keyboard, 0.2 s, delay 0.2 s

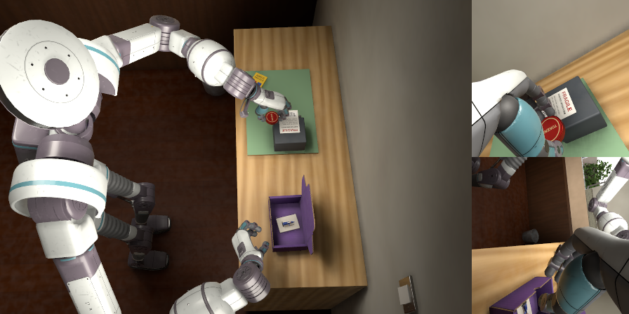R 33 1451 365, 51 76 40, -62 0 79, 31, tips 22 33 153, 30 84 155, 6 84 154. L 90 1463 834, 0 100 1, -99 0 -13, 45, tips 21 -26 153, 30 -91 154, 5 -91 154. Base. Camera 2393, -3 91 42, 100 3 0

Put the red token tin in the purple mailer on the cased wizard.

R> x1 L> d3 s24 e8 x15
